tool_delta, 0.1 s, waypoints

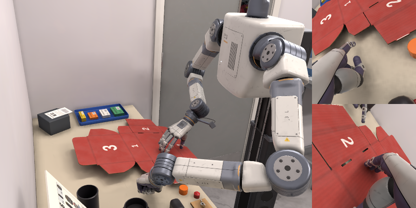R 106 699 1063, -27 96 -3, -68 -22 -70, 96, tips 14 -14 122, 21 106 124, 4 106 125, -13 107 122, -28 104 102. L 19 698 747, 2 100 -5, 43 -5 -90, 0, tips 28 -83 87, 27 -144 97, 6 -41 64, -10 -38 58, -21 -38 55. Base. Camera 710, 2 41 91, 100 -4 0

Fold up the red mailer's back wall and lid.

R500497508477492501500t502502501i500500500m500500500r500500500 L500477519500500500500t500500500i500500501m500501501r500500501l500500500 B500501500
